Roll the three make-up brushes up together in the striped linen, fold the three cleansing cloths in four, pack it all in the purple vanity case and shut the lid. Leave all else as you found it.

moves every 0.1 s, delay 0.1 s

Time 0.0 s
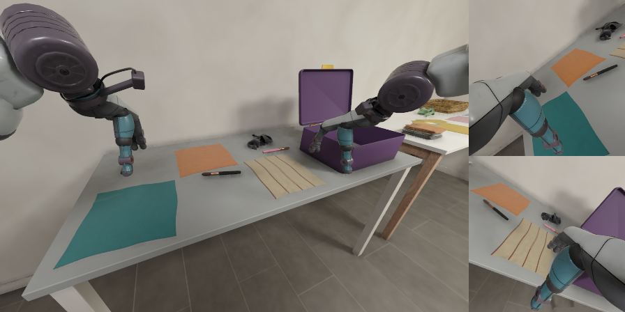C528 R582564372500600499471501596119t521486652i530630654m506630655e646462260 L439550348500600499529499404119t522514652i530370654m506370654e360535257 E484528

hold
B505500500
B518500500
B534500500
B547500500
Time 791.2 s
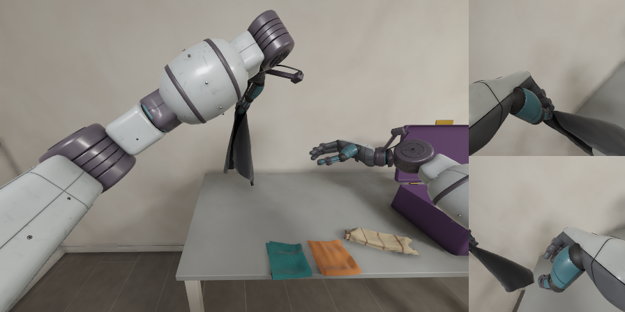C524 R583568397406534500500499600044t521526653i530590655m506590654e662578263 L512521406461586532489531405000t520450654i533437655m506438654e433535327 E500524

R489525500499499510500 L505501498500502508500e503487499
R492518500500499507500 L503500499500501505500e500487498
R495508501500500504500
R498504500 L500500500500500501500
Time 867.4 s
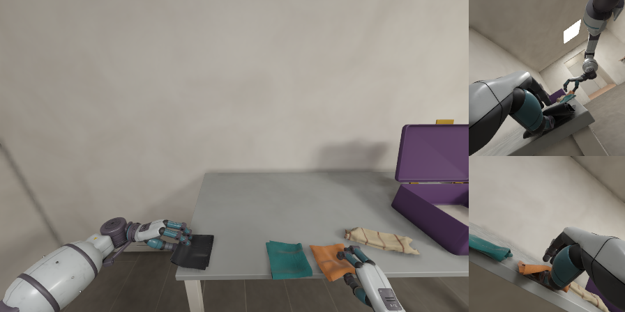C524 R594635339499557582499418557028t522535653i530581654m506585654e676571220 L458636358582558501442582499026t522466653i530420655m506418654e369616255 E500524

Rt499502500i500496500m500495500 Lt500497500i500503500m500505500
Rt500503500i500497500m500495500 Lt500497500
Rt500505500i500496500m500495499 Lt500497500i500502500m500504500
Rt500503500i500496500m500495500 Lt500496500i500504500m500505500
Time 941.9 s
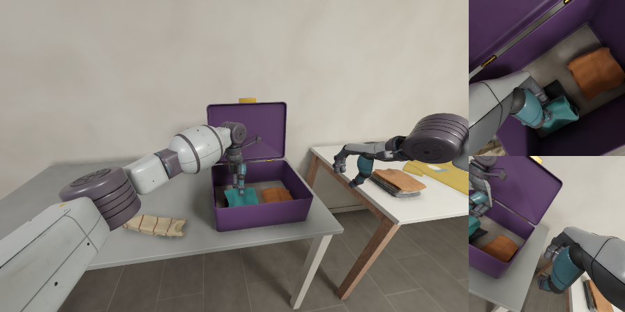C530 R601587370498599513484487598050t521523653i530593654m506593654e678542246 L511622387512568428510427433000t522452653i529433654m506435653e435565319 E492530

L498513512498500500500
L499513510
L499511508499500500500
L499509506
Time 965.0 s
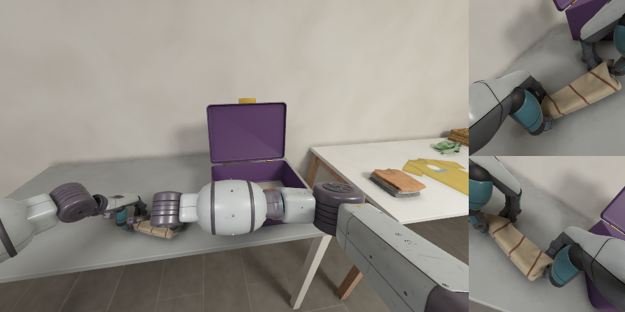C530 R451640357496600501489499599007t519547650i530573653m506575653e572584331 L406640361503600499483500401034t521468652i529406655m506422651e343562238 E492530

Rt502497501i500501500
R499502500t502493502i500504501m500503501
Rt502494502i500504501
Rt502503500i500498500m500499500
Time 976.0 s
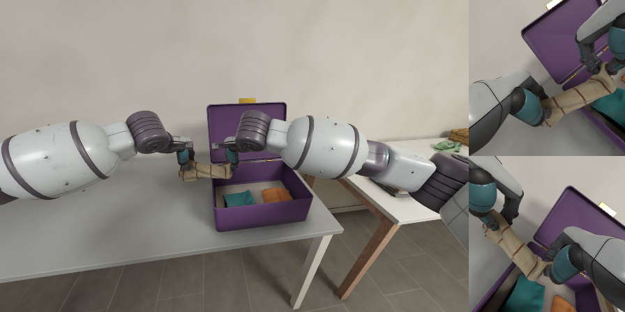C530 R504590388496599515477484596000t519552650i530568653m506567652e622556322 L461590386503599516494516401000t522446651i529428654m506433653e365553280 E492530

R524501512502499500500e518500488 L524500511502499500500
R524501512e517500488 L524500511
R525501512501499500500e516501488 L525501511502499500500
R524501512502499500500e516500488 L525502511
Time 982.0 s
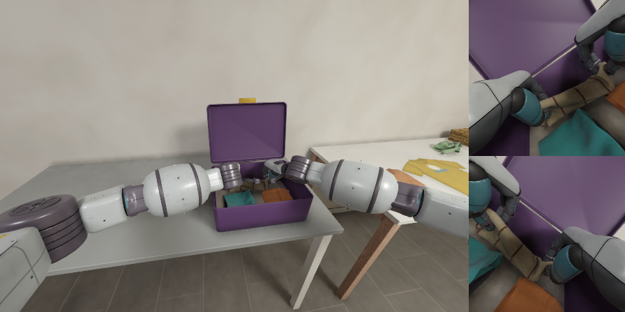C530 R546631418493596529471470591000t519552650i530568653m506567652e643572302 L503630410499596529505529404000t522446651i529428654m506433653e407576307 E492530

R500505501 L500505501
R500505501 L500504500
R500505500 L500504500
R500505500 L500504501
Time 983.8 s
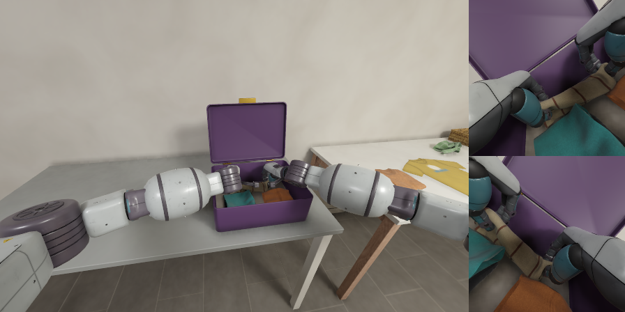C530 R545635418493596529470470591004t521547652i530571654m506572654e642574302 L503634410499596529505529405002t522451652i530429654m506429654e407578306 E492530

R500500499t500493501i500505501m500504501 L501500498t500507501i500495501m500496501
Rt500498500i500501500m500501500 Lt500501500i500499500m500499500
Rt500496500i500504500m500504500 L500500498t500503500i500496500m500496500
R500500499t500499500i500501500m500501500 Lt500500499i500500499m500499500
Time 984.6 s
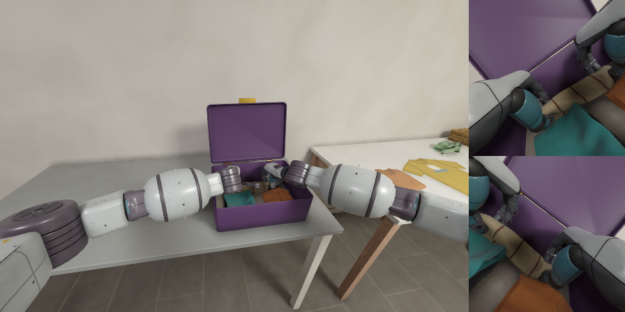C530 R546635417493596529470470591026t521535653i530581655m506581654e642574301 L503634409499596529505529405025t521464653i530419655m506419654e407579306 E492530

Rm500502500
Rm500502500 Lt500504500
Lm500499500
Rm499503500
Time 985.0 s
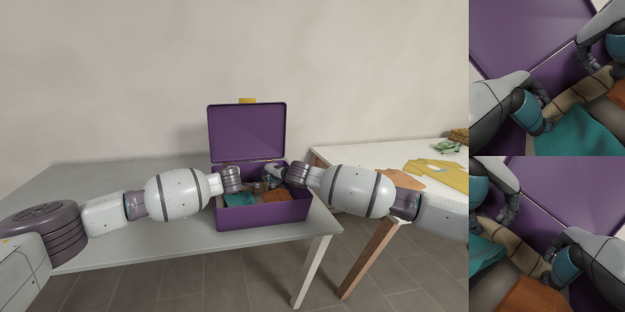C530 R546636417493595529470470591029t521533653i530583655m506582654e643574301 L503634409499596529505529405042t521472653i530411655m506411654e407579306 E492530

hold
hold
Rm500503501
hold
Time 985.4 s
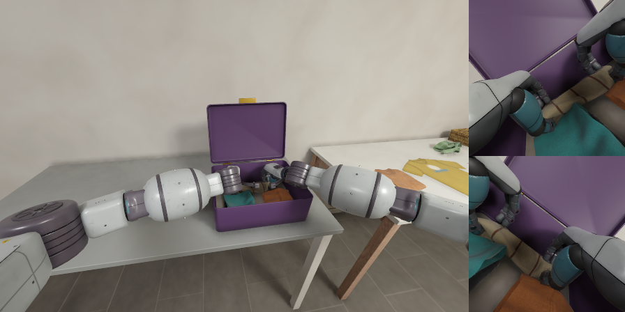C530 R546636417493595529470470591029t521533653i530583655m505582654e643574301 L503634409499596529505529405042t521473653i530411655m506410654e407579306 E492530

Rm500503501
hold
hold
Rm500503500
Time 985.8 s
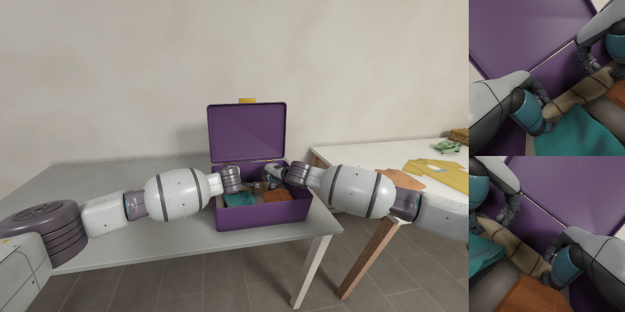C530 R546636417493595529470470591030t521533653i530583655m506583655e643574301 L503634409499596529505529405042t521473653i530411655m506410654e407579306 E492530

R499499501 L500499500
R500495500 L500494500
R500489500 L500487500
R500482499 L500479499e498487503
R500478498t500498500i500502500m500504500 L500474499t500502500i500499500m500499500e498484504
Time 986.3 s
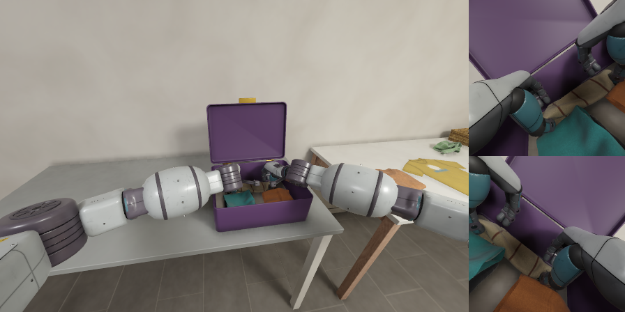C530 R546633417493595529470470591031t521533653i530583655m506584654e643573301 L503630409499596529505529404042t521473653i530411655m506410654e406578306 E492530

R500477497 L501471499e498484504
R500477497m500501500 L501473499e499486504
R500476498m500498500 L501472500e499485504
R501476498 L501471499e500485504
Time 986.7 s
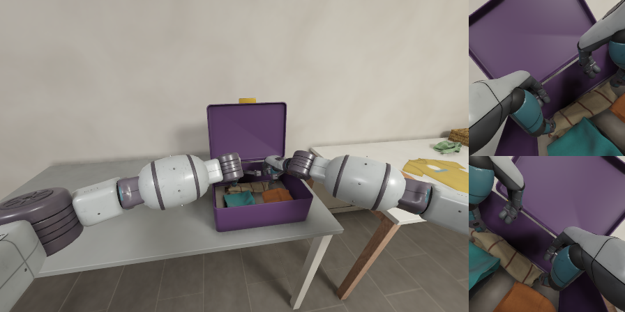C530 R546623416493595529470470591035t521531653i530585655m506588655e645569301 L503619409499596529505529405044t521474653i530410655m506410655e405571308 E492530

R500476498 L502471499e500486503
R501476498 L502471499e500485503
R500476498 L502473499e501485504
R501477498 L501473499t500501500i500498500m500499500
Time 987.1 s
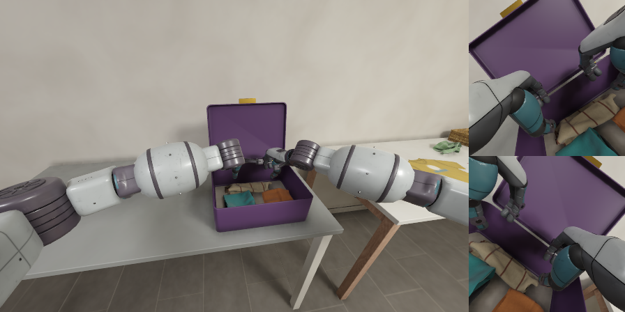C530 R546613415493595529470470591034t521531653i530585655m506586654e646565301 L504607408499596529505529405045t521475653i530410655m506410655e405565309 E492530

R501478498 L502472500t500505500i500495500m500495500
R501478498t500498500i500501500m500501500 L503471501499499499500t500508500i500493500m500492500
R502480497t500494500i500505500m500505500e503489499 L503471502499499498500i500494500e503485504
R503481497i500505500e505489497 L503472502e502485503
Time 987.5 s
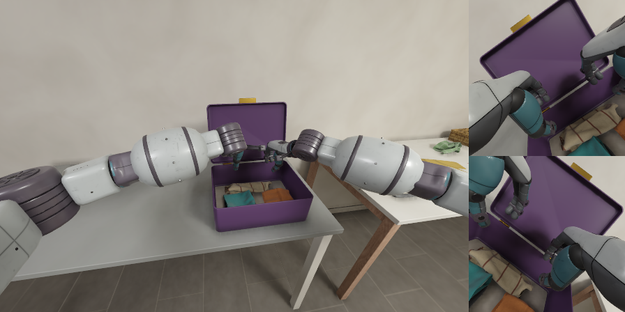C530 R546604414493596529470471591035t521530653i530586655m506586654e647562301 L505595408500596529506529404056t521480653i530404655m506403655e405560310 E492530

R506482495501499501500 L503472503500499499500e505485504
R508484493501498501500 L504472504499499498500e506486504
R513484493501497501500 L505472505e506486504
R516484492 L505471505500499498500e506485504
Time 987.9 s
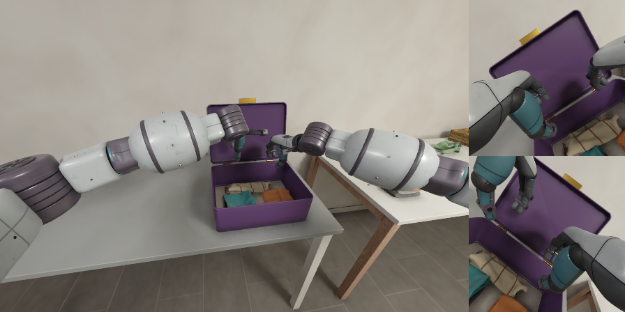C530 R549596412492595530469469590045t521525653i530590655m506591654e650558298 L507583410502596528508527404060t521482653i530402655m506401655e407554312 E492530

R519486491501498502500 L505473505
R520486490501498502500 L505472506500499499500
R521488490500498501500 L505473506499499498500
R520488490501497501500i500501500m500501500 L505473506t500501500i500499500m500499500
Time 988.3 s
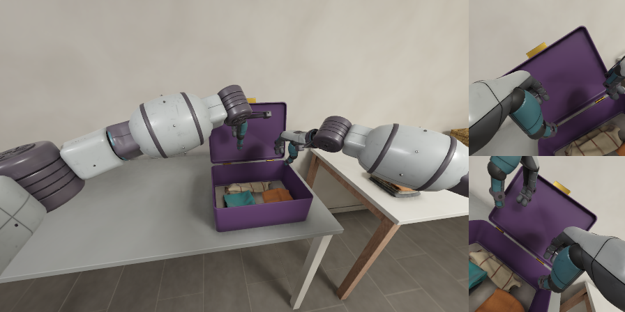C530 R557590408489594531467467588045t521525653i530590655m506591654e656555291 L509571412503596527509527404060t521482653i530402655m506401655e410548314 E492530

R520490491501497501500t500496500i500504500m500504500 L504473507499499498500t500503500i500497500m500497500e509484504
R520491491501497501500t500495500i500505500m500505500 L505473507e510483504
R520491491500497501500 L505473508500499499500e511485504
R520492491500497501500 L505472508500499498500e510485503
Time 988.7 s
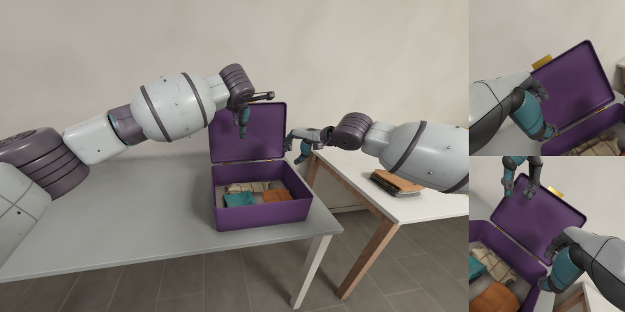C530 R566586404486594532463466586052t521522653i530595655m506595655e662552283 L511560415505596526511525404065t521485653i530399655m506399655e414542315 E492530

R520493491501497500500 L505472509499499498500
R520493491501496500500 L505470511499500498500
R520494491501496501500 L506472512499500498500
R521494492501496501500 L505472513
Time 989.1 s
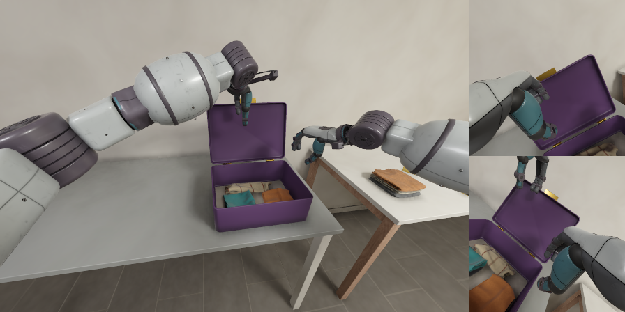C530 R574583401484593532459464584054t521521653i530595655m506596655e667549275 L513548420508597525512523404066t521485653i530399655m506399655e419535317 E492530

R521495491500496500500 L505473514500499499500
R522496491500496500500t501499500i500501500 L505475515499499498500e518482503
R521497491501497501500t501497500i500503500m500503500 L505477516
R521497491501497501500 L504480517500499498500
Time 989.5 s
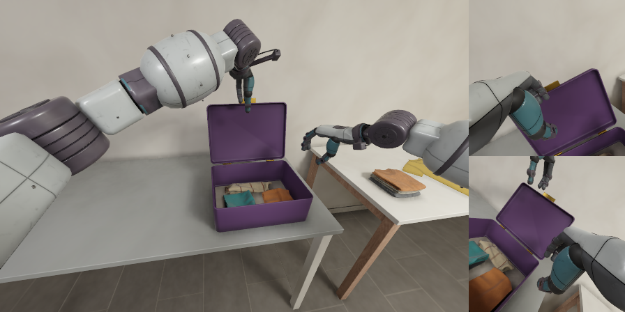C530 R583581397482593532454463581055t521520653i530596655m506596655e671547267 L515537426510597523514522403066t521485653i530399655m506399655e427529319 E492530

R521498491500496501500t500498500m500502500 L504487518500500498500
R521498491501496501500 L503489520499500498500
R521498491501497501500 L503493523
R521498491501497500500 L503494525499500499500
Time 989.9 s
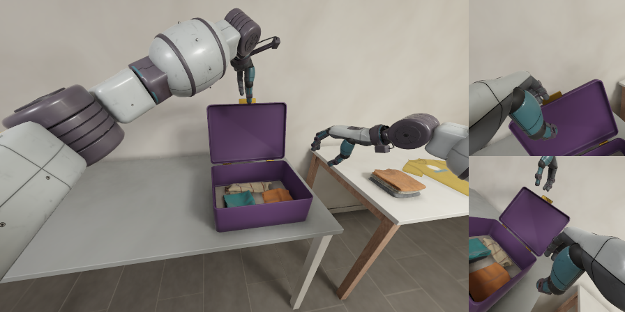C530 R592580393479592533451461578060t521518653i530598655m506598655e674545259 L517531434513597521515519403066t521485653i530399655m506399655e435525320 E492530

R519498492501497500500 L503495525
R516500493500497501500 L502496524500500499500
R513500494500498501500e502498494 L501498520500500499500e521489500
R510500496500498500500 L500500515e514489499
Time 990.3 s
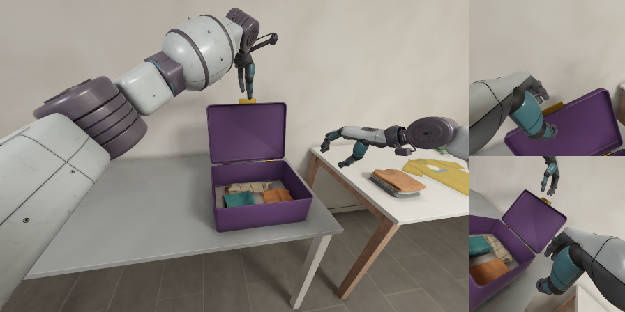C530 R599579390477592533448460575060t521518653i530598655m506598655e676544252 L518529444514597519515517403066t521485653i530399655m506399655e447522321 E492530

L499499508
hold
hold
hold
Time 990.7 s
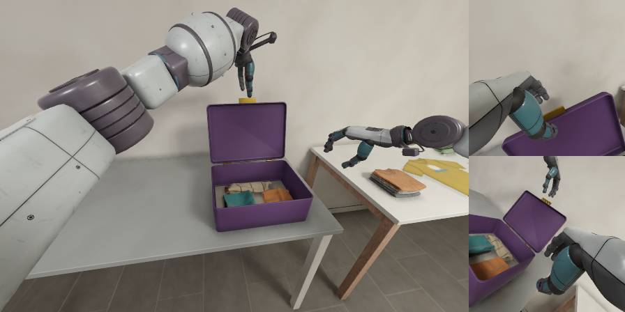C530 R601579389476592533447460575060t521518653i530598655m506598655e677543251 L518528447514597520515517403066t521485653i530399655m506399655e451518321 E492530

R500500500
hold
hold
L501501499
hold
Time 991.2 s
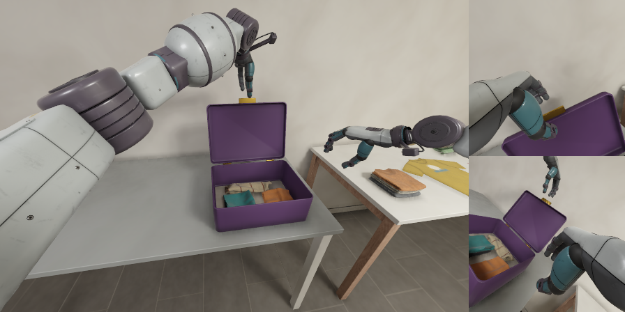C530 R601579389476592533447460575060t521518653i530598655m506598655e677543251 L518529447514597520515518403066t521485653i530399655m506399655e450518321 E492530

hold
hold
L500500501t500497500i500502500m500502500
L500501502498500500500t500494500i500505500m500505500
L500502504497500500500m500505500e510493498
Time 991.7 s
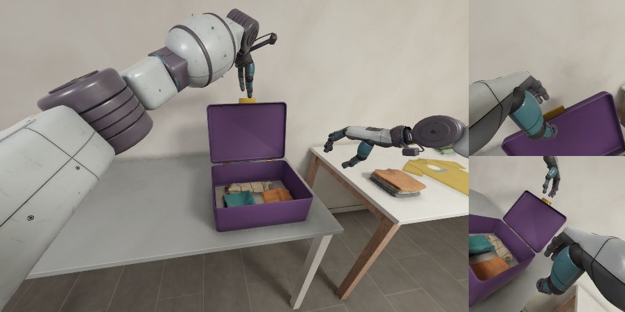C530 R601579389477592533447460575060t521518653i530598655m506598655e677543251 L518529447514597520515518403065t521485653i530399655m506399655e451518321 E492530

L501503505497499499500t500495500i500505500m500505500e510491497
L500503505497499499500t500499500i500502500m500501500
L500504505497500500500t500501500m500501500
L500503505498500500500t500498500i500502500m500502500
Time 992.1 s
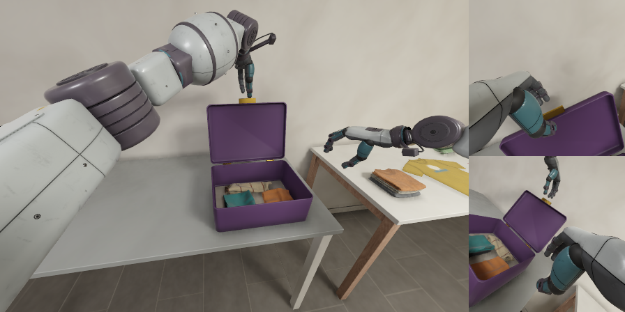C530 R601579389477592533447460575060t521518653i530598655m506598655e677543251 L518530448515598515516513402054t521479653i530405655m506405655e455516320 E492530

L499505504498500500500t501493499i500506499m500503499
L500505504497500500500t501500500i500501500m500501500e515495497
L500505504497500499500t500500501e516492498
L500504503497500499500i500498500
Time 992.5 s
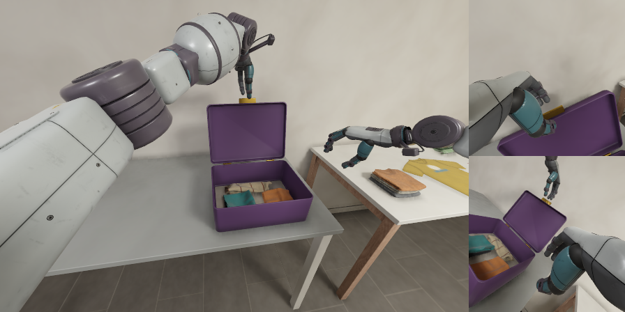C530 R601579389477592533447460575060t521518653i530598655m506598655e677543251 L518532450515598511515509402047t522475653i530409654m506407654e462514320 E492530

L500505502497500500500
L500505502497499500500t500498500i500502500m500501500
L500506502t500495499i500505500m500505500
L500506502t500493499
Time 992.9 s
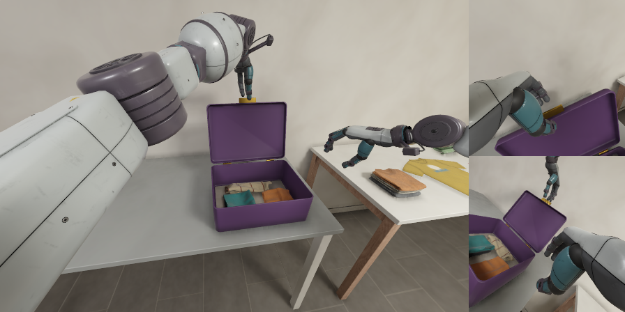C530 R601578389477592533447460575060t521518653i530598655m506598655e677543251 L518534451516598507516504401050t522477654i530407654m506406654e469513319 E492530

L499506501i500505500m500505500
L499506501499500500500i500504500m500505500
L499505501t500497500m500502500
L502505500t500502500i500501500
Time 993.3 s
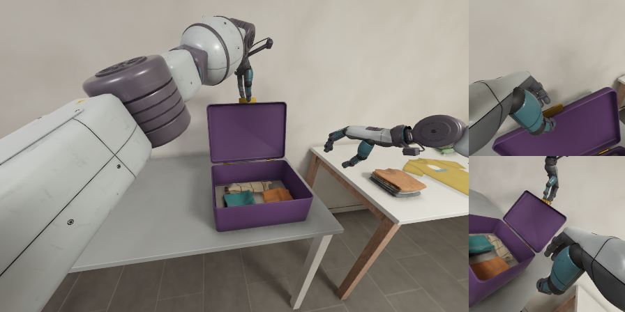C530 R601578389477592533447460575060t521518653i530598655m506598655e677543250 L517536451516598506516503401037t522471653i530414655m506413654e470514319 E492530

L501506500t500501500m500501500
L499506501t500493499i500506499m500504499
L499506501t500499500i500501500m500501500
L500506500t500497500i500502500m500501500
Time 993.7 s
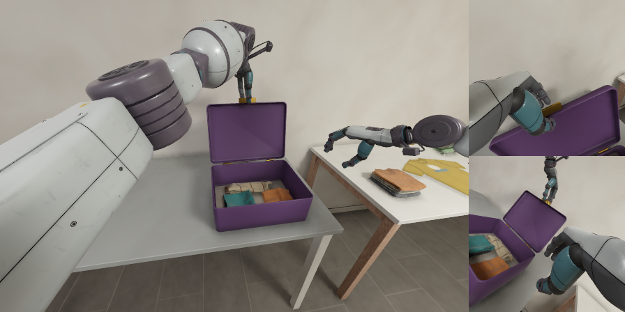C530 R601578389476592533447460575060t521518653i530598655m506598655e677543251 L518539451516598506516503401034t522470653i530416654m506415654e470515319 E492530

Lt500502501i500497501m500499501
L500501500i500498500m500499500
hold
Lt500501500
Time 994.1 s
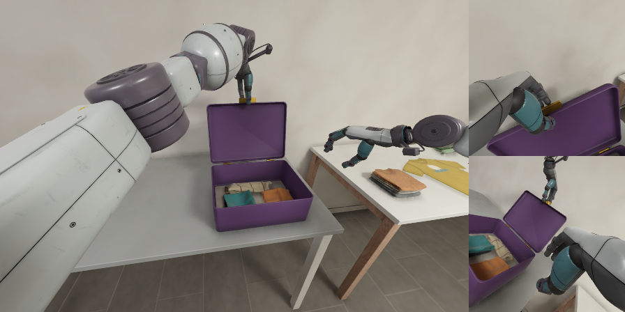C530 R601578389476592533447460575060t521518653i530598655m506598655e677543250 L518540451516598506516503401033t522469653i530416655m506415654e468516320 E492530

hold
hold
hold
L499500500
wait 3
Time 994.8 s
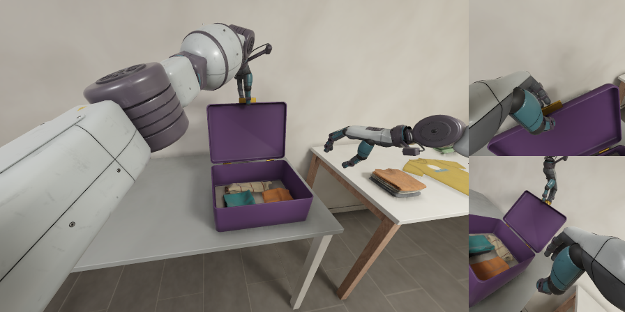C530 R601578389477592533447460575060t521518653i530598655m506598655e677543251 L517540451516598506516503401034t521469653i530415654m506415654e468516320 E492530

Lt500496500i500503500m500503500
Lt500494500i500504500m500505500
Li500504500
Lt500495500i500504500m500505500
Lt500496500i500504500m500505500
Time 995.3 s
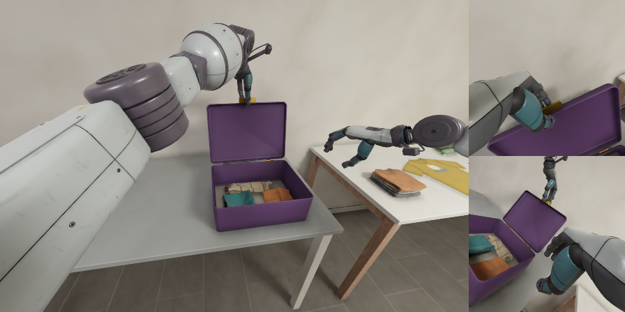C530 R601578389477592533447460575060t521518653i530598655m506598655e677543251 L517540451516598506516503401024t522464653i530419654m506419654e468516320 E492530

Lt500496500i500504500m500505500
Lt499500500i500504500m500505500
Lt500501500i500504500m500505500
L500500501i500504500m500505500
